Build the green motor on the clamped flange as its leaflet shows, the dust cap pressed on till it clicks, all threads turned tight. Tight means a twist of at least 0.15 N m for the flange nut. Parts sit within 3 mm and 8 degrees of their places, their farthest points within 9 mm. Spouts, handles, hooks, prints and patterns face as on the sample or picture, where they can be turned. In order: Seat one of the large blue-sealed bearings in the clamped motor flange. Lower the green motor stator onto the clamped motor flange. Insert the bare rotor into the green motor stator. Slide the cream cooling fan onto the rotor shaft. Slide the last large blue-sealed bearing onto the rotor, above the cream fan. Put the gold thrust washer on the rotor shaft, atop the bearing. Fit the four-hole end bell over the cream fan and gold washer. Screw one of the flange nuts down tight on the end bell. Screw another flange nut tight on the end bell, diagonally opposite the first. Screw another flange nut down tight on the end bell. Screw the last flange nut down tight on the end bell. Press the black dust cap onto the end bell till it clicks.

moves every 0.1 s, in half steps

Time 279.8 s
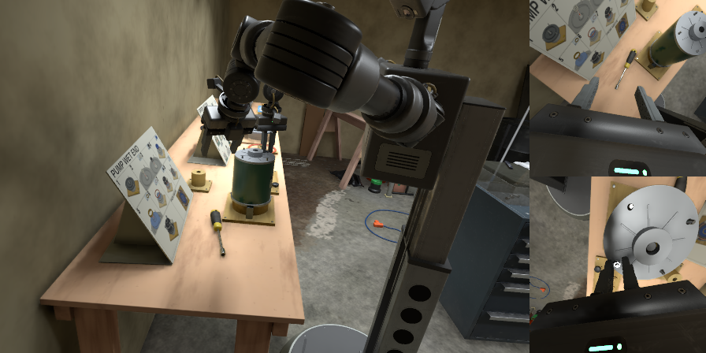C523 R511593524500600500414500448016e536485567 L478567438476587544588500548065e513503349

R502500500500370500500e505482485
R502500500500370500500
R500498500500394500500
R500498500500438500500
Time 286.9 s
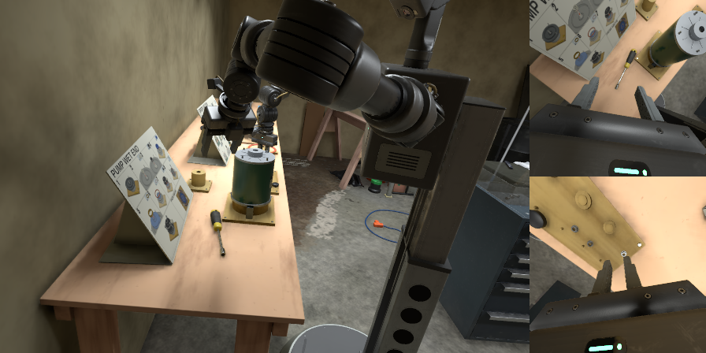C523 R510631602501600499413501550022e559527615 L478567438476587544588500548065e513503349

R499526535500482502500
R500512518500490502500e507518505 Le500500500
Re506518507
hold
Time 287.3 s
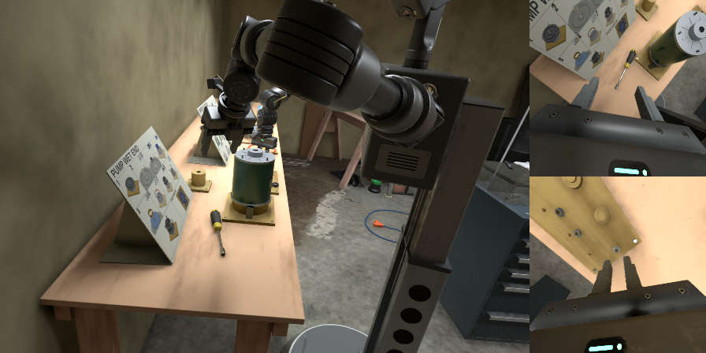C523 R510634607500600500409500542022e560530616 L478567438476587544588500548065e513503349

R500500500
hold
hold
hold
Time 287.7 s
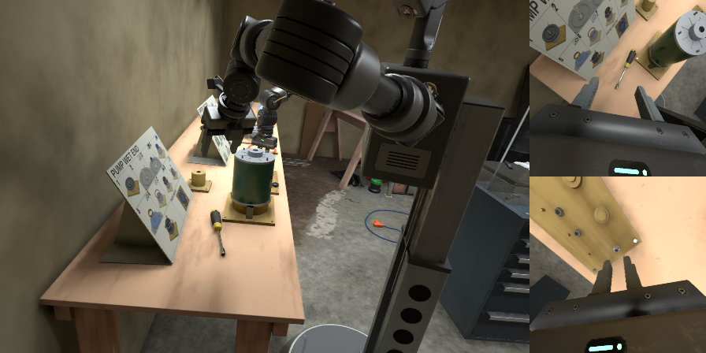C523 R510635607500600500409500542022e561531616 L478567438476587544588500548065e513502349

R496510491
R492522483
R492532481
R494534489
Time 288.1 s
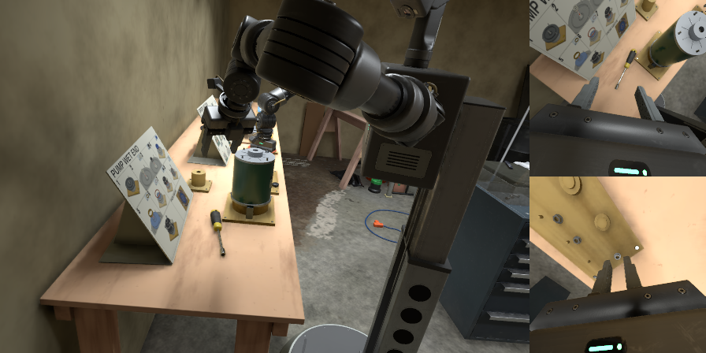C523 R509639604500600500409500542022e559533615 L478567438476587544588500548065e513502349

R499532494
R500528500
hold
R500506500
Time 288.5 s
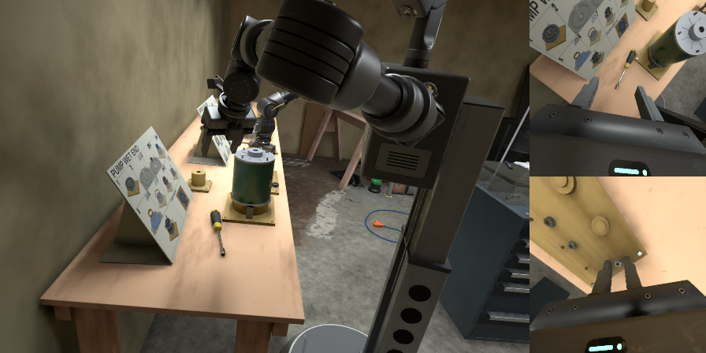C523 R509643604500600500409500542022e557536614 L478567438476587544588500548065e513502349

hold
R500500500500500500485
hold
hold
hold
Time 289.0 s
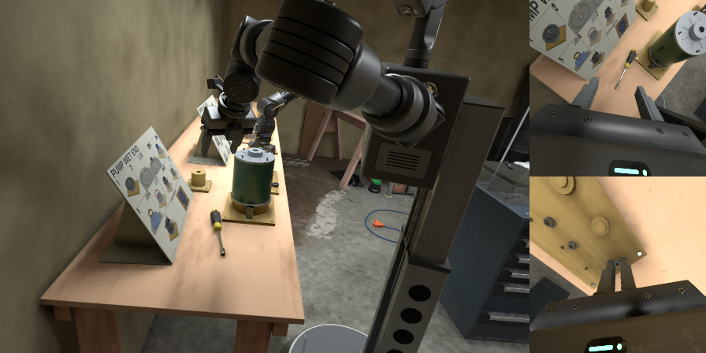C523 R509643604500600500409500542010e557536614 L478567438476587544588500548065e513502349

hold
R502500500502500500496
hold
hold
hold
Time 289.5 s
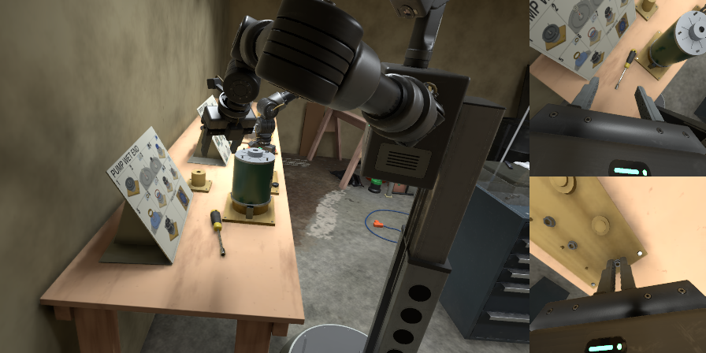C523 R509643604500600501409500542010e557536614 L478567438476587544588500548065e513502349

R500480498498498500500
R499458494498494500500
R496434480500486500500
R494424462500478498500
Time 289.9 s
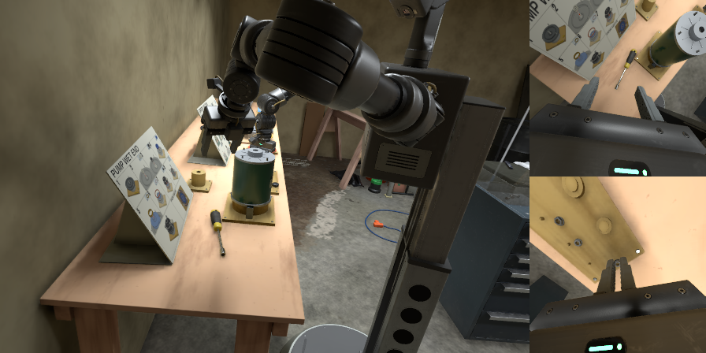C523 R509637603500600500408500539010e558532615 L478567439476587544588500548065e513502349

R489418437500470500500
R485420419500466498500
R483426408500466500500
R482430404500466498500
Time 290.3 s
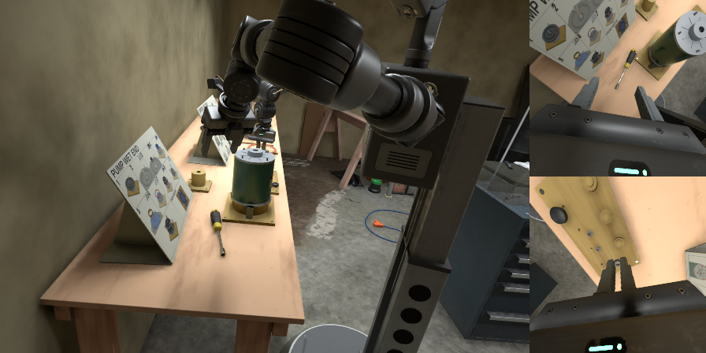C523 R507624592500600500402500522010e555523612 L478567438476587544588500548065e513502349

R484434401500466500500
R484434401500464500500
R485436399500464500500e458448445
R483436399500464498500e460448443
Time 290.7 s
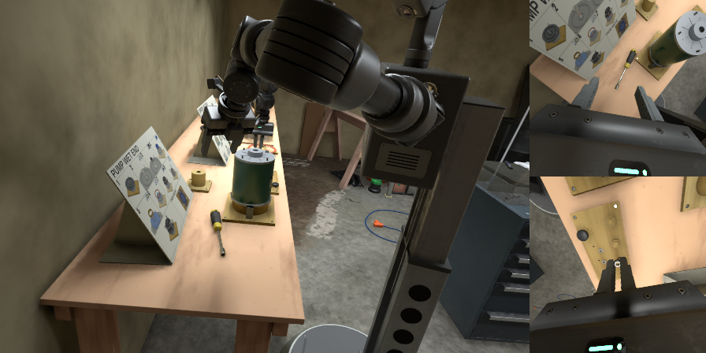C523 R503610571499600500400499496010e547514604 L478567438476587544588500548065e513502349

R483436399500466498500
R481434400500466500500
R483436399500464500500
R483436399500464500500
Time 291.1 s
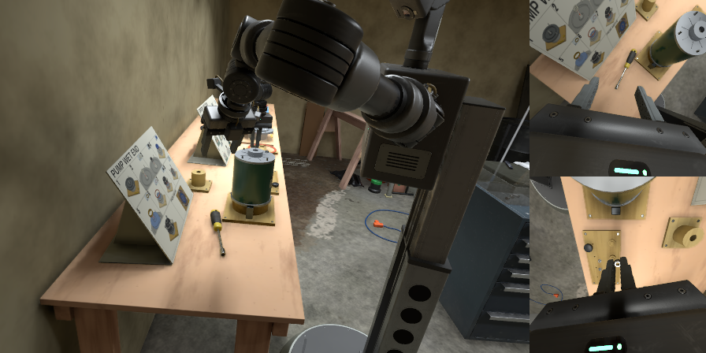C523 R499599555500600501403500477010e540505592 L478567438476587544588500548065e513503349

R485438397500464498500
R482442395498466500500
R482452391498466500500e471460412
R481462390500466500500e477450399
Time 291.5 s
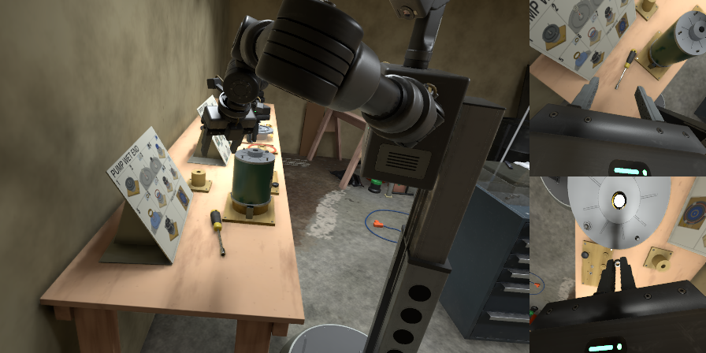C523 R496587533500600500412500453010e534498577 L478567438476587544588500548065e513502349

R481478388500466500500e475462391
R482494391500468500500
R484508401498470500500
R485514419498474500500
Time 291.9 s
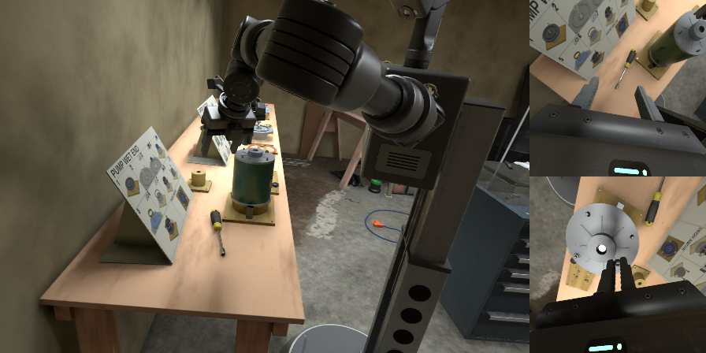C523 R492584512500600500424501435010e529493557 L478567438476587544588500548065e513502349

R490516443500480500500
R494512462500488500500
R498506480500494500500
hold
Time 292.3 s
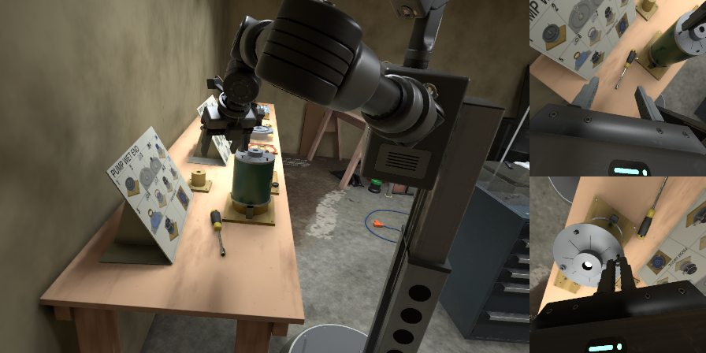C523 R490587504501600500431501428010e527495549 L478567438476587544588500548065e513502349

R500500498
hold
hold
R500510500
R502518500
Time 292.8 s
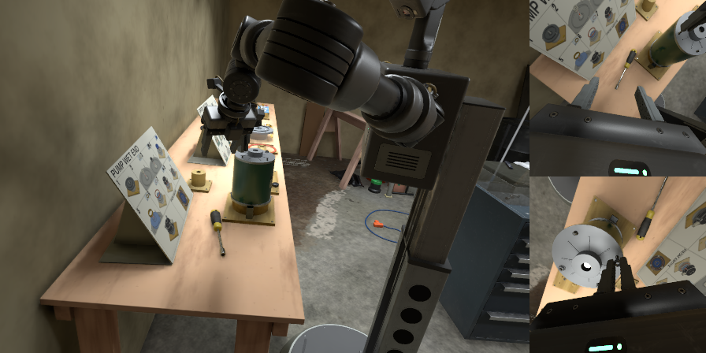C523 R490587503500600500431501428010e526495549 L478567438476587544588500548065e513502349

R502522500
R500518502
R500514502
R500512500
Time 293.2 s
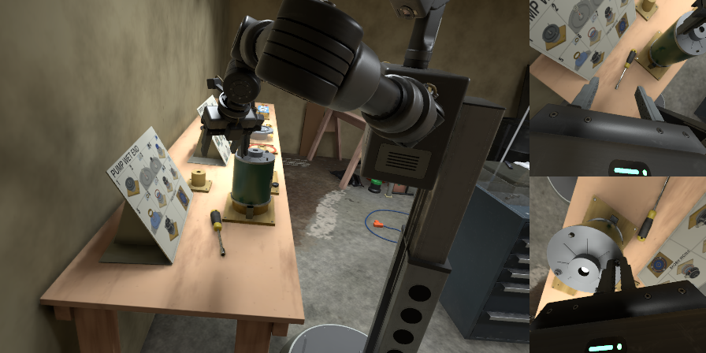C523 R490591503501600500431501428010e526498549 L478567438476587544588500548065e513503349

hold
R500504500500500502500
hold
hold
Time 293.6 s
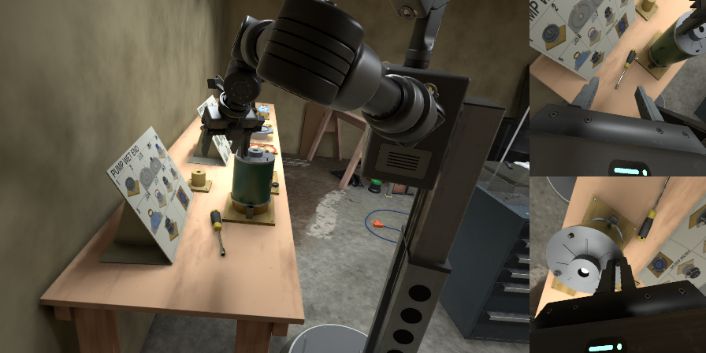C523 R490591503500600501431500428010e525498549 L478567438476587544588500548065e513502349

hold
R500504500498542500500
R500504500500586500500
R500504500500616500500
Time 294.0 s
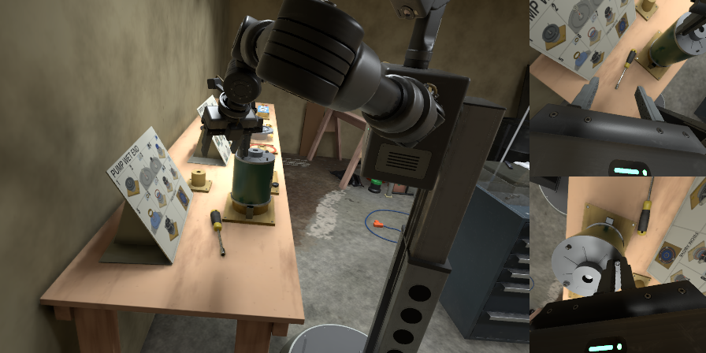C523 R490591503500600500416500446010e525500550 L478567438476587544588500548065e513503349

R500504500500620500500e495518507
R500504500500622500500e497512505
R500504500500622500500e500502502
R500504500500624500500e500502502
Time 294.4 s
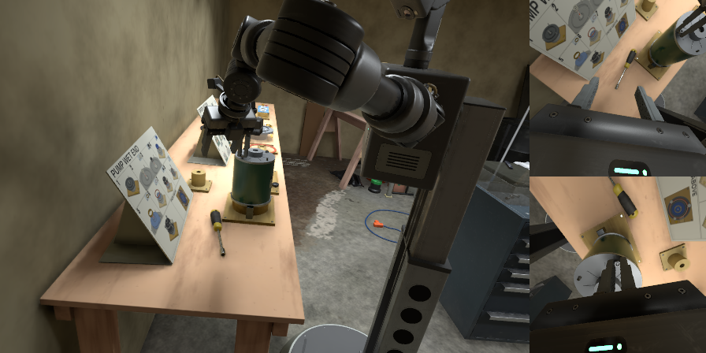C523 R490591503500600500404500530010e524502550 L478567438476587544588500548065e513503349

R500504500500622500500e500500500
R500504500500622500500e498504500
R500504500500622500500e500500500
R500504500500622500500e500500500
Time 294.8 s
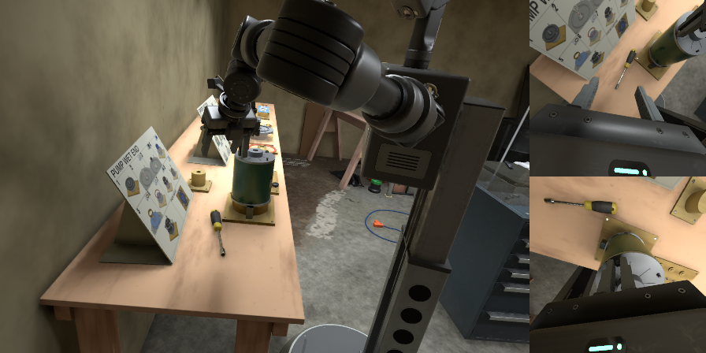C523 R490591503500600500445500583010e524502551 L478567438476587544588500548065e513503349

R500504500500622500500e500500498
R500504500500622500500e498504500
R500502498500622500500e500500498
R500502498502622500500e500502498
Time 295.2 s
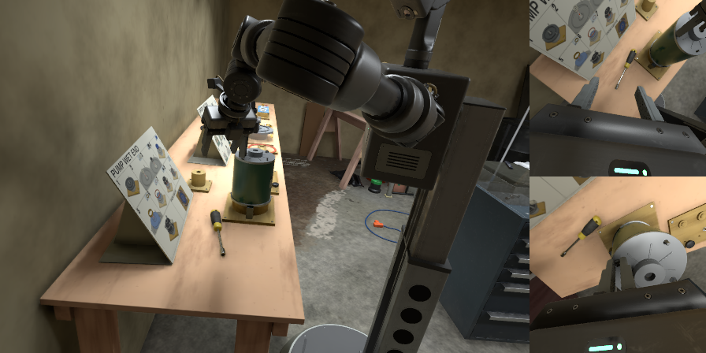C523 R490591503500600500529500596010e525502551 L478567438476587544588500548065e513503349

R500502498502622500500e499502496
R500502498500622500500e498506498
R500502498500622500500e498506502
R500502498500622500500e500502500
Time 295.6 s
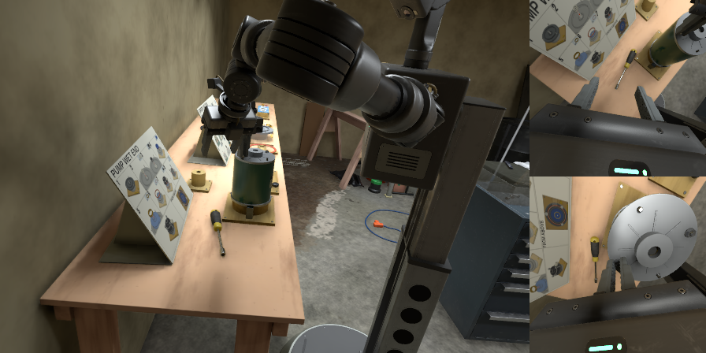C523 R490592503500600500583500556010e524502551 L478567438476587544588500548065e513503349

R500502498500622500500e500502500
R500502498500622500500e500500498
R500502498500622500500e498504500
R500502498500622500500e500498500
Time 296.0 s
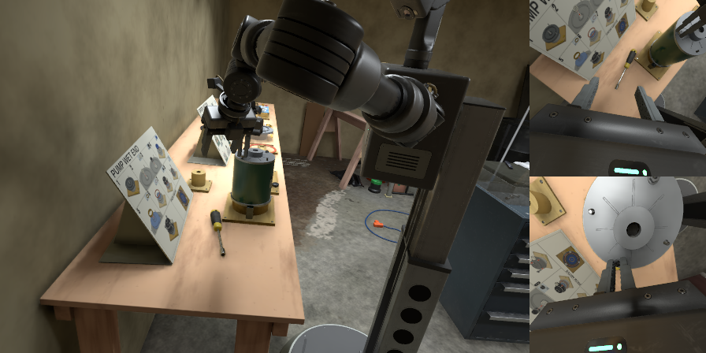C523 R490592503500600500596500471010e524502550 L478567438476587544588500548065e513502349

R500502498500622500500e500502500
R500502498500620500500e502496500
R500502498500620500500
R500502498500620500500e498506502
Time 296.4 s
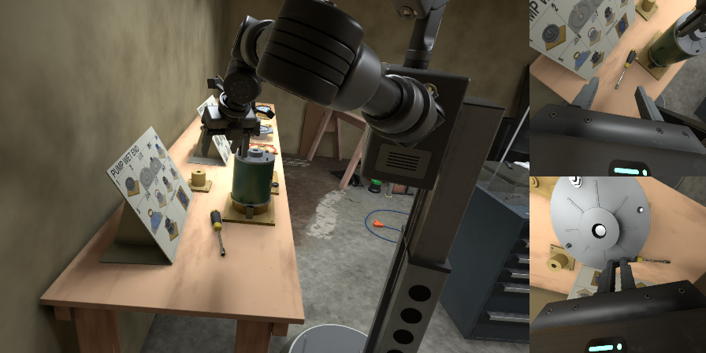C523 R490592503500600501556501417010e524502550 L478567438476587544588500548065e513503349

R500500498498614500500e499506504
R500500498498578500500
hold
R500500498500508500500
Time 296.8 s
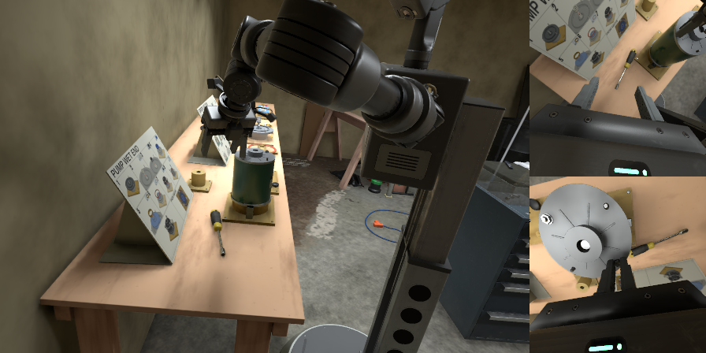C523 R490592503500600500506500400010e524503551 L478567438476587544588500548065e513503349

hold
hold
R500500498498500500510
R500500498500500500506
hold
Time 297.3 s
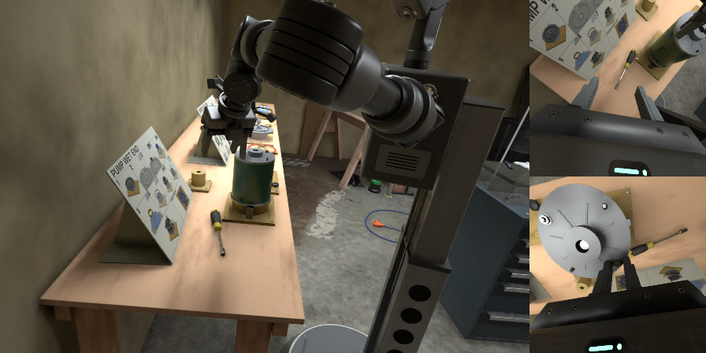C523 R490592503500600500505500400020e524503551 L478567438476587544588500548065e513503349

R500500502
R500500502500474500500
R500500502498430500500e505480497
R500500500498392500500
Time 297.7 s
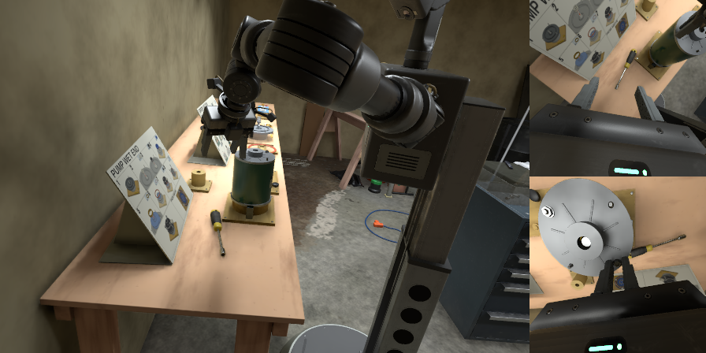C523 R490592503500600500522500402016e524502550 L478567438476587544588500548065e513503349

R500500500500374500500
R500500500500370500500
R500498500500370500500e509468484
R500498500500370500500
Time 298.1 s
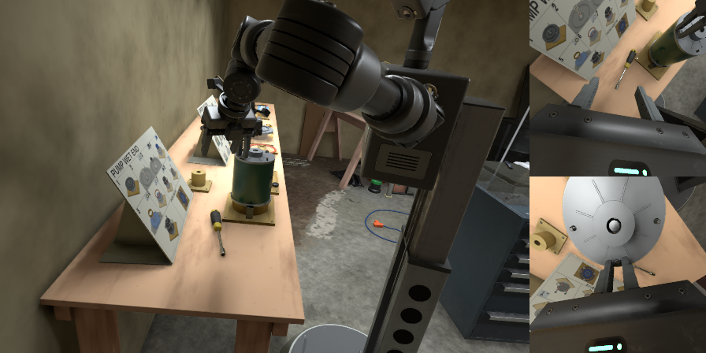C523 R490592503500600500587500450016e526497548 L478567438476587544588500548065e513503349

R502500502500372500500
R502500500500370500500e510472481
R502500500498370500500
R500498500498370500500
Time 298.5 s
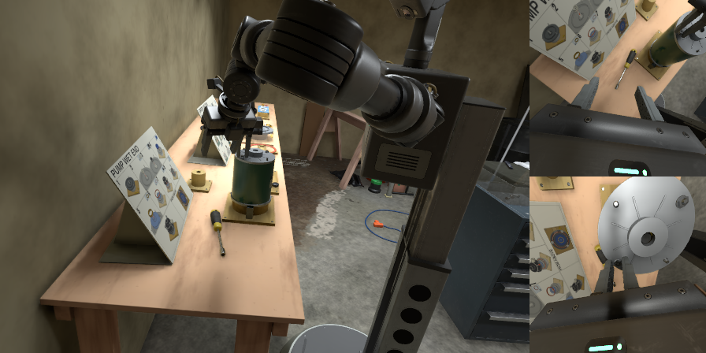C523 R490592503500600500595500530016e528491544 L478567438476587544588500548065e513503349

R500500502500370500500e505490493
R500500502500370500500e502498498
R500500500500372500500e498504502
R500498500500370500500
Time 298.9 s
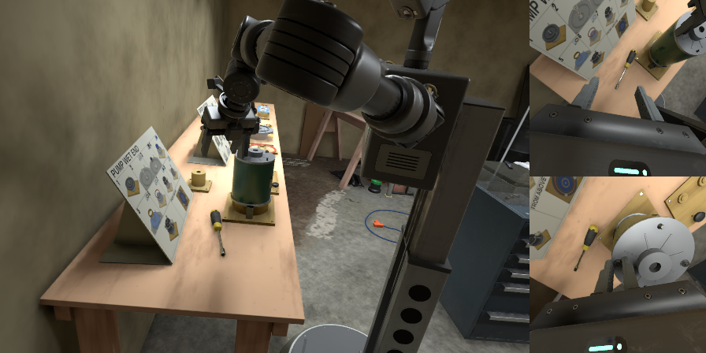C523 R490592503500600500541500591016e528490543 L478567438476587544588500548065e513503349

R500500500500370500500e500500500
R500500500500370500500e500500502
R500500500498370500500e499504504
R500500500498370500500e499502504
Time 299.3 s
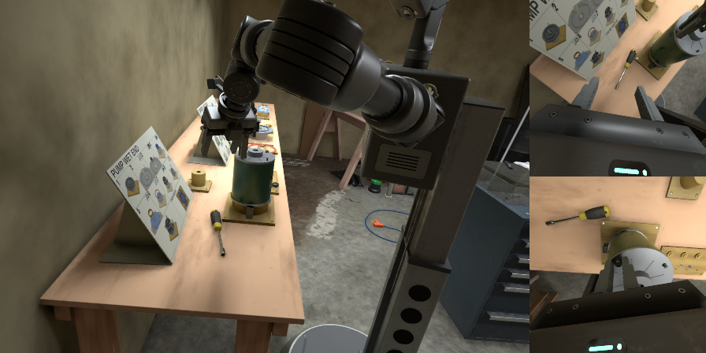C523 R490592503500600500470500595016e528490543 L478567438476587544588500548065e513503349

R500500502500370500500e500500502
R500500502500370500500e500500500
R500500500500368500500e500500500
R502500500500370500500
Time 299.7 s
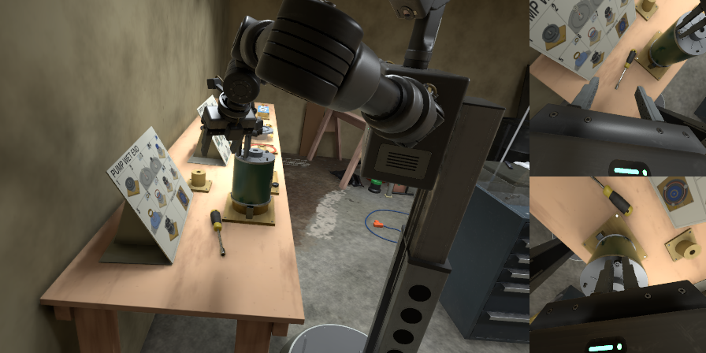C523 R490592503500600500405500532016e528490543 L478567438476587544588500548065e513503349

R502500500500370500500e500498500
R500500500500370500500e499504504
R500500500498370500500
R500500502500370500500
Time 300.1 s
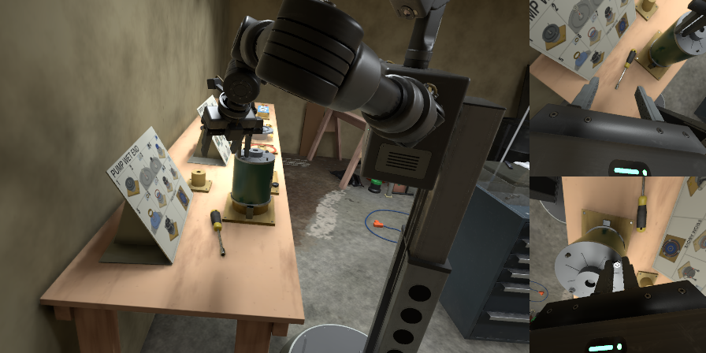C523 R490592503500600500413500450016e528490543 L478567438476587544588500548065e513503349

R500498502500372500500
R500498498500396500500
R502498498500440500500
hold
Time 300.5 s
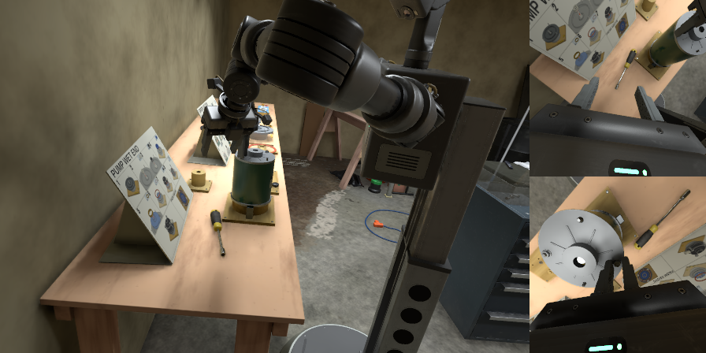C523 R490592503500600500463500407016e530486540 L478567438476587544588500548065e513503349

R500500502
R498500502500502500491
hold
R500500500
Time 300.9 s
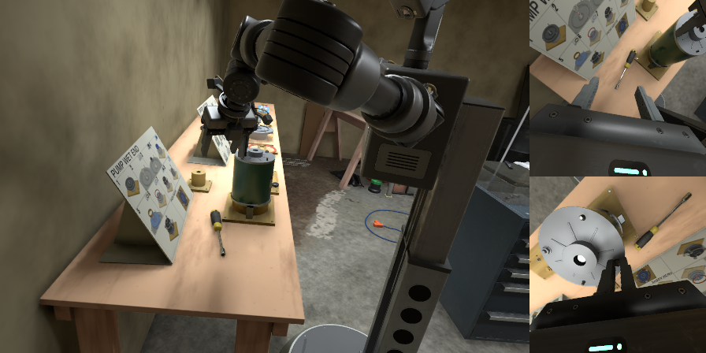C523 R490592503500600500464500407010e530486540 L478567438476587544588500548065e513503349

hold
R502500498500524500500
R502500498500568500497
R502500498500608500500
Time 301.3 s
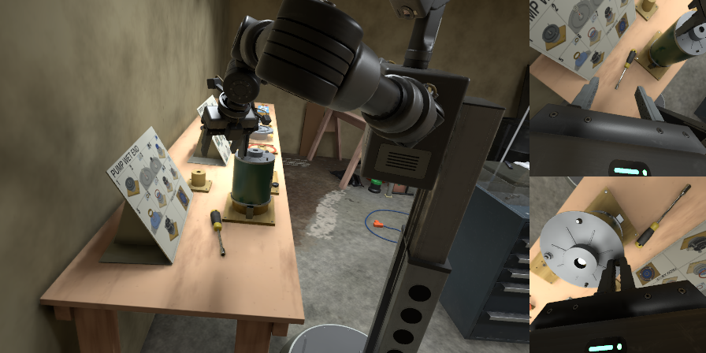C523 R490592503500600501449500414010e530487540 L478567438476587544588500548065e513503349

R502500498498628500500
R500500498498630500500
R500500498498630500500
R500500498500632500500
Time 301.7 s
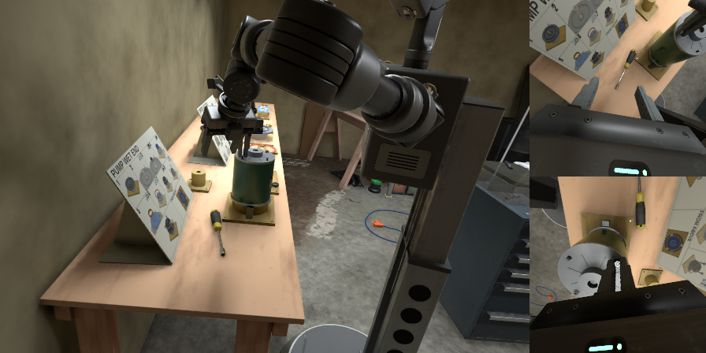C523 R490592504500600500402500478009e527492545 L478567438476587544588500548065e513503349

R500500498500632500500
R500500498500630500500
R500500498498632500500
R500500498500632500500
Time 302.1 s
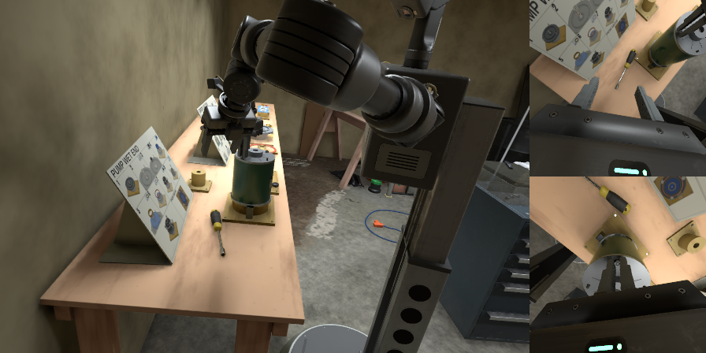C523 R491592503500600500419500558009e525498549 L478567438476587544588500548065e513503349

R500500498500630500500
R500500498500630500500e495518507
R500500498500630502500e499506504
R498500498500630502500e500498500
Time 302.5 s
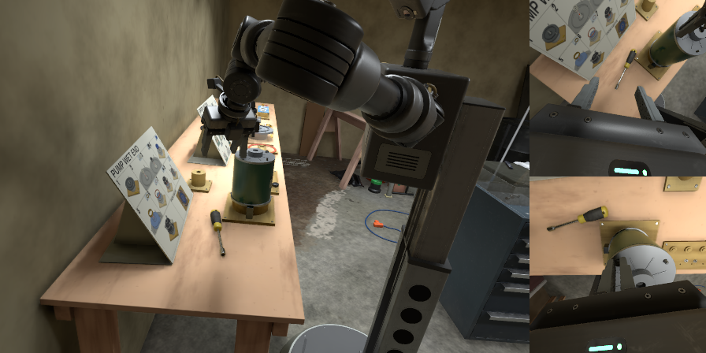C523 R491592503500600500488500599009e524502550 L478567438476587544588500548065e513503349

R498500498500632500500e500500500
R498500498500632500500e500500500
R498500500500632500500e498506500
R498500500500630500500e500500500
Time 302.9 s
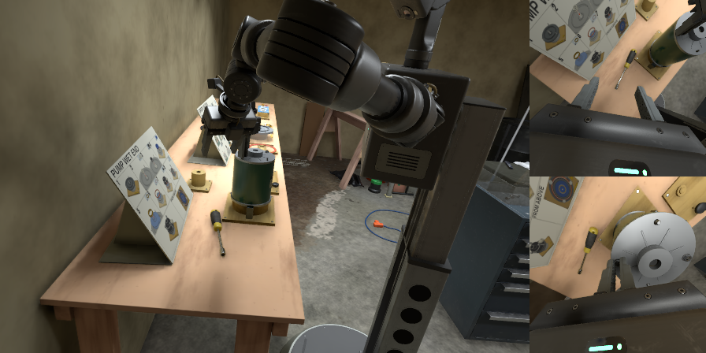C523 R491592503500600500567500575009e524502551 L478567438476587544588500548065e513503349

R500500500500630500500e500500500
R500500500500630500500e502494498
R500500500500630500500
R500500500500630500500e500500498
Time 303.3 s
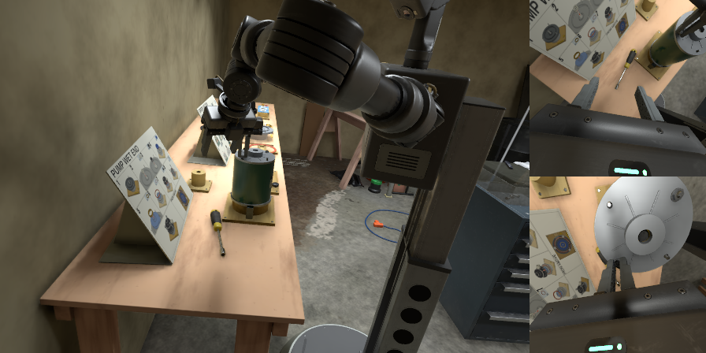C523 R490592503500600500600500501009e524502551 L478567438476587544588500548065e513503349

R500500500500630500500e498506498
R500500500500630500500e501494496
R500500500500630500500e498506500
R500500500500628500500e500500498
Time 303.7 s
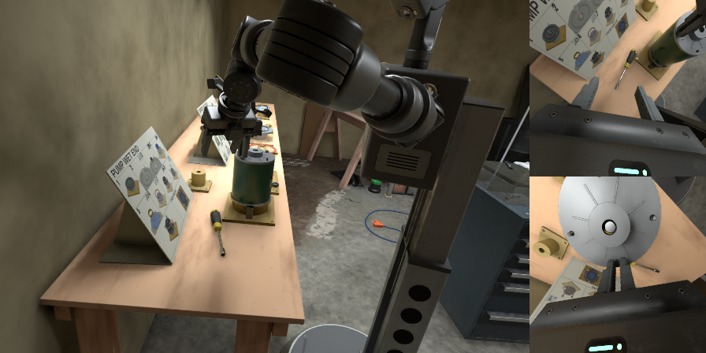C523 R490592503500600500567500426009e524502551 L478567438476587544588500548065e513503349

R500500500500630500500e498508500
R500500500500604500500
R500500500500560500500
hold
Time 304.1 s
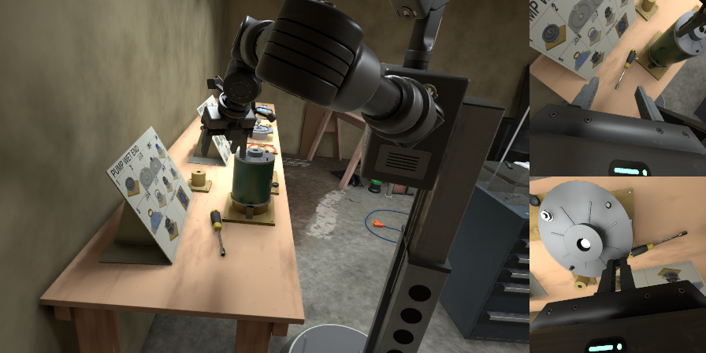C523 R490592503500600500507500400009e524504551 L478567438476587544588500548065e513503349

hold
hold
R502500500500500500507
hold
hold
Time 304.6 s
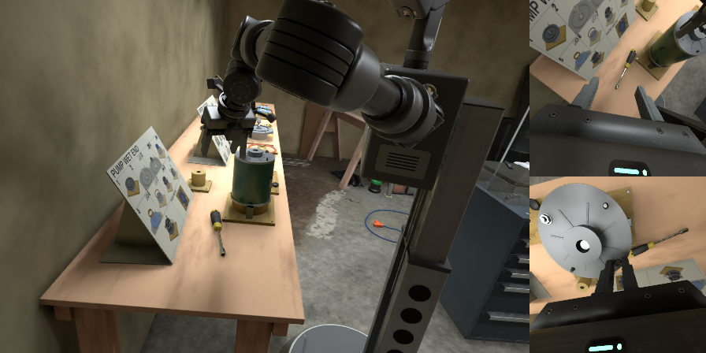C523 R490592503500600500505500400016e524504551 L478567438476587544588500548065e513503349

hold
R500500500500474500500
R500500500500430500500e505480493
R500500500500392500500
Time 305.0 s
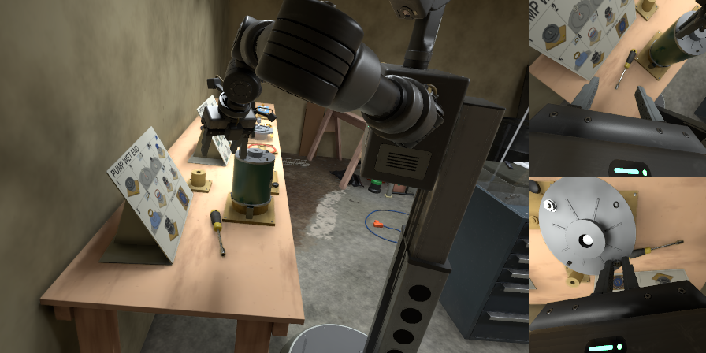C523 R490592503500600500532500405016e524503551 L478567438476587544588500548065e513503349

R500500500500374500500
R500500500500372498500
R500498502500372500500e509468486
R500500502500370500500
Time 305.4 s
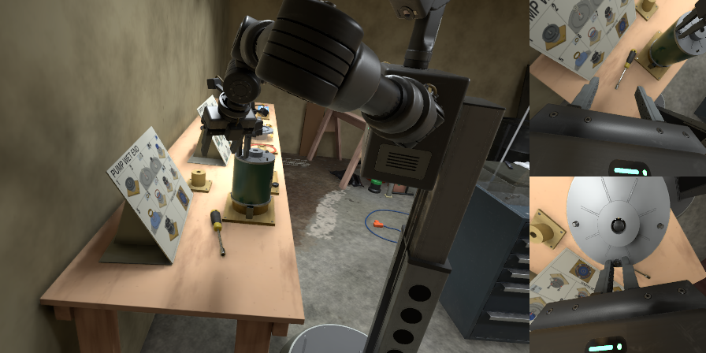C523 R490592503500600500591500459016e525498548 L478567438476587544588500548065e513503349

R500500500500370500500
R502500500500370500500e510470481
R500498500498372500500
R500498500498370500500
